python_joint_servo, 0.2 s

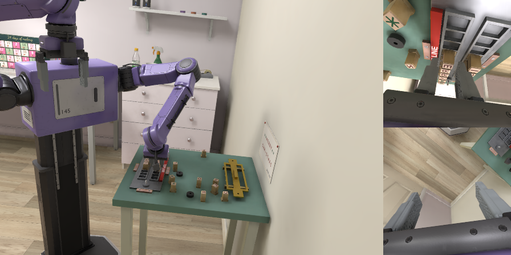R joints 158 38 59 99 98 125 -173, 392 -163 452, 0 0 -100, 0 100 0, 94. L joints 112 33 45 116 77 101 -11, 341 222 58, -36 40 -84, -75 -66 0, 31. Torso joints 830. Base. Camera 1153 -476 666, -63 68 -38, 71 70 10
right.servo_j([2.763, 0.666, 1.035, 1.733, 1.703, 2.186, -3.014])
right.gripper.move(0.094)
left.servo_j([1.955, 0.584, 0.782, 2.025, 1.338, 1.757, -0.191])
left.gripper.move(0.031)
torso.move(0.830)
base.move(0.000, 0.000, 0.000)

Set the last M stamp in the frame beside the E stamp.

right.servo_j([2.762, 0.662, 1.037, 1.731, 1.704, 2.186, -3.012])
left.servo_j([2.044, 0.685, 0.745, 2.088, 1.318, 1.761, -0.232])
